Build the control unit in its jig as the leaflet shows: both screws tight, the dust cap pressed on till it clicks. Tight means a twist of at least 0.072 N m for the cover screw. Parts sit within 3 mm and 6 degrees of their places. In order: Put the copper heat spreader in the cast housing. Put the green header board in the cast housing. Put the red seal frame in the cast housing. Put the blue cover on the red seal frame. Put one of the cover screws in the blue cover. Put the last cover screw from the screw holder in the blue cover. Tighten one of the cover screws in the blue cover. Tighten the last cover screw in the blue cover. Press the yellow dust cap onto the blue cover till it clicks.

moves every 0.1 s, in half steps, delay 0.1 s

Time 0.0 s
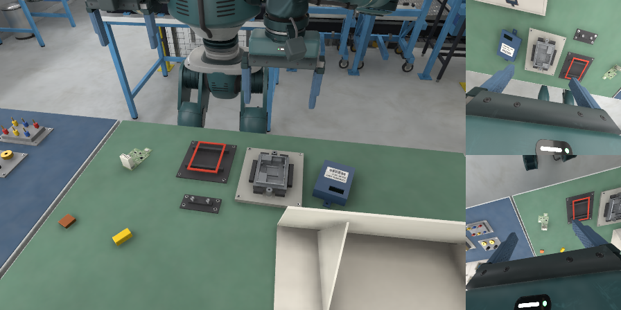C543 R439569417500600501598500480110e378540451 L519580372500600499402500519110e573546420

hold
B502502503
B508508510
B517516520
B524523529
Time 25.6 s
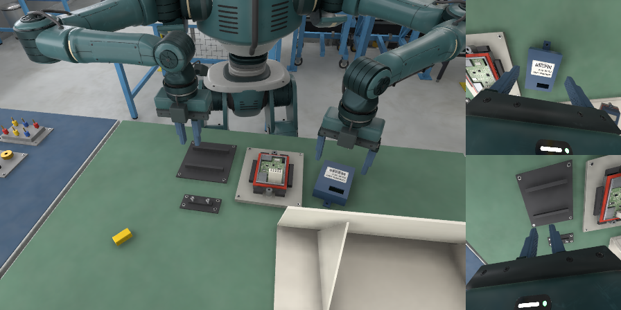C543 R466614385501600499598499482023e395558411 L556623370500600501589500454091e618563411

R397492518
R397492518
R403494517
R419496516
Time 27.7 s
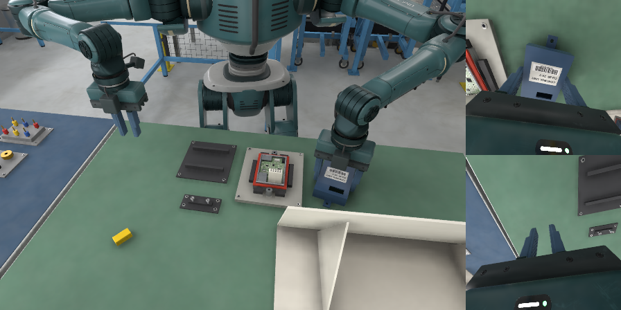C543 R436611390500600500598500482023e379557440 L555634368500600500589500455072e616568410

hold
L498478500
L492454501
L474438505500496500500
L455434510500490500500
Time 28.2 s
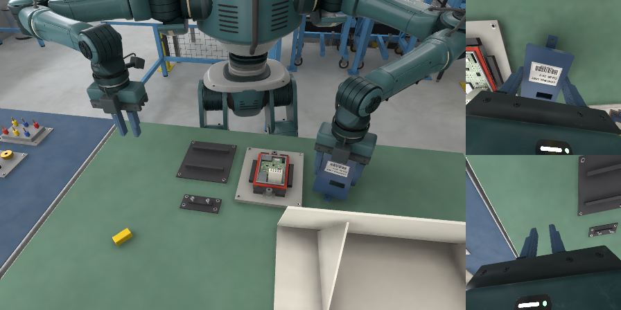C543 R436611390500600500598500482023e379557439 L554628368500600500590500456072e616565410

L439438514500486500500
L427446517500484500500
L421452518500484500500
L422460520500484500500
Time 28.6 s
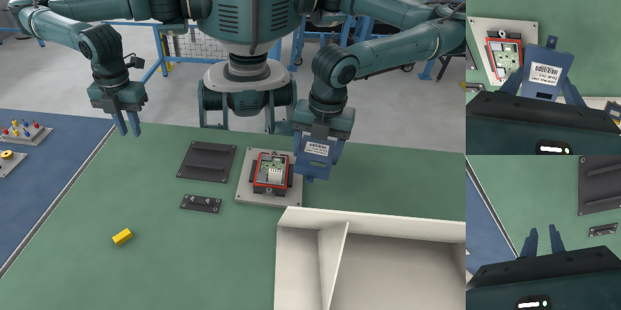C543 R436611390500600500598500482023e379557440 L540615371500600500594500466072e609560404

L422484520500484500500
L425512517500484500500e439502474
L443528514500486500500e450506481
L463528510500492500500
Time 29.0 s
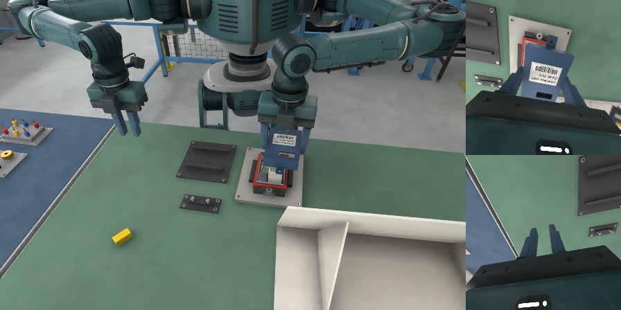C543 R436611390500600500598500482023e379557439 L522614375501600500598499479072e593559397

L482518504500496502500
L494506501
L500500500
hold
L500502500
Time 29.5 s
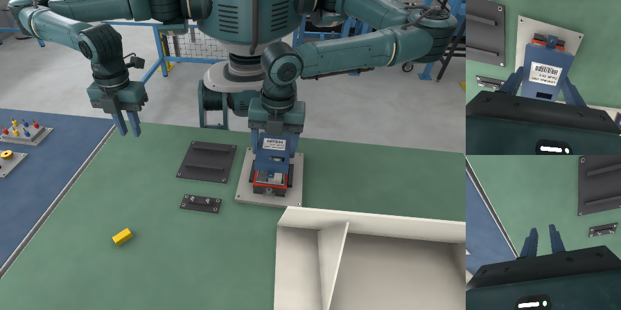C543 R436611390500600500598500482023e379558439 L519616376500600500598500481072e592560396

L500514500
L500528500500502500500
L500534500
L500536500
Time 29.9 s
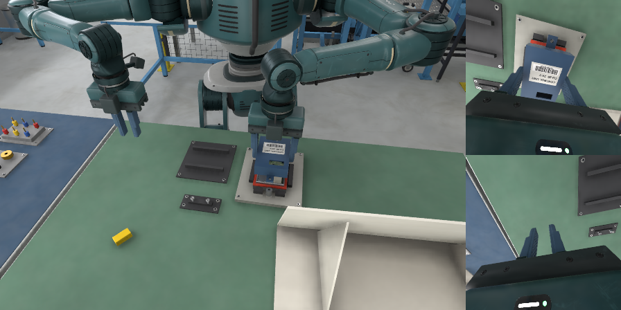C543 R436611390500600500598500482023e379558440 L519620376500600500598500480072e592562396

L500530500
L500522500
L500518500
L500516500
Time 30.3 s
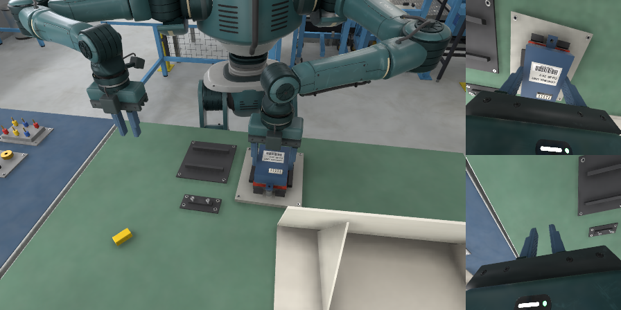C543 R436611390500600500598500482023e379558440 L519627376500600500598500480072e591566396

L500510500
hold
hold
L500502502500500500514
L500500502
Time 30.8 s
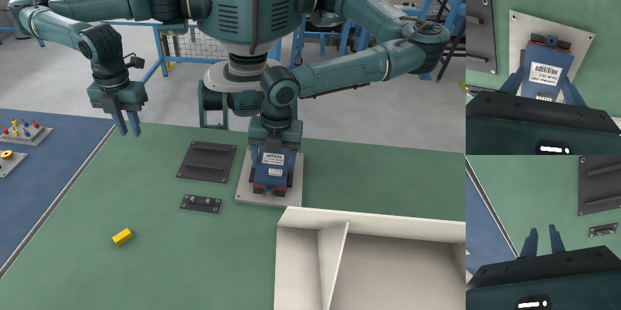C543 R436611390500600500598500482023e379558440 L519628376500600500598500480074e591566396

hold
L500498500
hold
hold
hold
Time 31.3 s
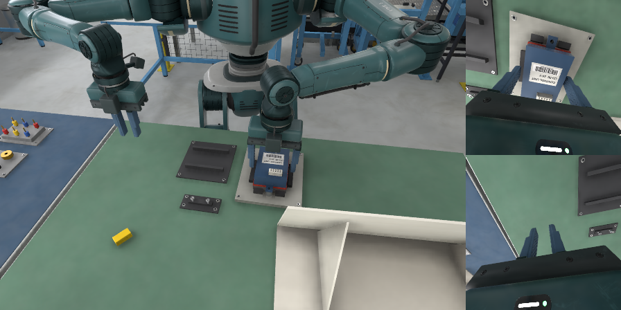C543 R436611390500600500598500482023e379558440 L519628376500600500598500480086e591566396

hold
R521506484 L500476500
R545514465 L504450500500504500500
R564520452 L520440504500520500500
R575522444 L539442512500538500460
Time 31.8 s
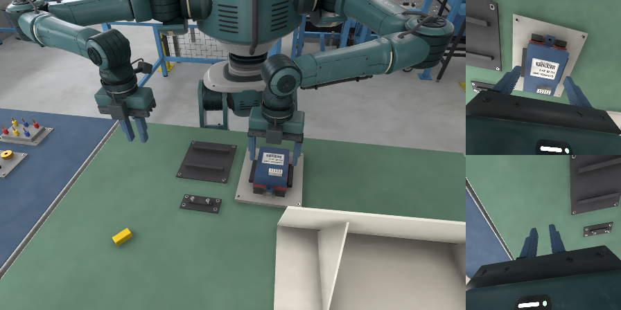C543 R442613385500600500598500482023e381558433 L520621376500600500597500477086e592563396

R583524442e555504406 L560460518500554500460
R585526440 L577482523500564500460
R582524438 L583494526502568500460
R581524440 L581496526502570500460
